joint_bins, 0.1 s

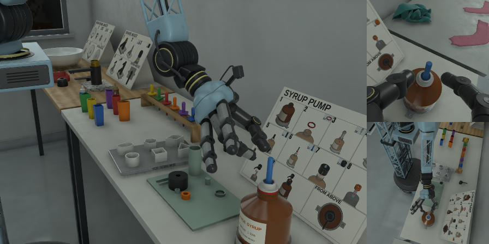R joints 39 41 -15 119 16 -32 87, 501 -643 237, 32 -75 -58, -89 -45 10, 40, tips 0 -33 176, 30 120 161, 0 31 178, -30 124 158. Torso joints 620. Camera 40 -1246 576, 41 84 -36, 90 -44 0

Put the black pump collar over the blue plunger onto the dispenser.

117 123 119 133 123 142 108 102 128 125 128 128 128 128 128 131 128 128 128 128 128
